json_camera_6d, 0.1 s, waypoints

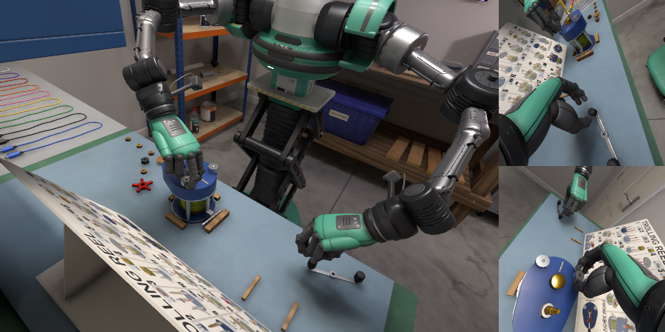R -135 26 547, -9 82 57, 69 46 -55, 17, tips 16 30 124, 24 61 125, 6 62 125, -10 43 56, -22 42 51. L 145 179 528, -15 78 61, 96 26 -10, 31, tips 15 -24 124, 24 -70 126, 6 -70 125, -10 -40 66, -22 -39 59. Base. Camera 525, 12 -79 -60
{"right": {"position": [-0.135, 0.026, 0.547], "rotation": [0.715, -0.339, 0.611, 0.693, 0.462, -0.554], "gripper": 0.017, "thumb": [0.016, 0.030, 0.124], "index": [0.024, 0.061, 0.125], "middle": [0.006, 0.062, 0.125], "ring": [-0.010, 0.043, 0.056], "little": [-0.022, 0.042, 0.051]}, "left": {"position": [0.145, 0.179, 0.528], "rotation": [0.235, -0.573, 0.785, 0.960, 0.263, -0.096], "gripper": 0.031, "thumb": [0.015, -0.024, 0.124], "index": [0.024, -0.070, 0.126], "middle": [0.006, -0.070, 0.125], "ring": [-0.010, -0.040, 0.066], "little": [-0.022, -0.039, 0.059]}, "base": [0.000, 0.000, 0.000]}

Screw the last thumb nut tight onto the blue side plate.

{"right": {"position": [-0.135, 0.029, 0.550], "rotation": [0.716, -0.340, 0.610, 0.692, 0.463, -0.554], "gripper": 0.001, "thumb": [0.016, 0.037, 0.122], "index": [0.023, 0.058, 0.124], "middle": [0.006, 0.058, 0.124], "ring": [-0.010, 0.043, 0.056], "little": [-0.022, 0.042, 0.051]}, "left": {"position": [0.145, 0.180, 0.528], "rotation": [0.235, -0.573, 0.785, 0.960, 0.263, -0.096], "gripper": 0.031, "thumb": [0.015, -0.023, 0.124], "index": [0.024, -0.070, 0.126], "middle": [0.006, -0.070, 0.125], "ring": [-0.010, -0.040, 0.066], "little": [-0.021, -0.039, 0.059]}, "base": [0.000, 0.000, 0.000]}
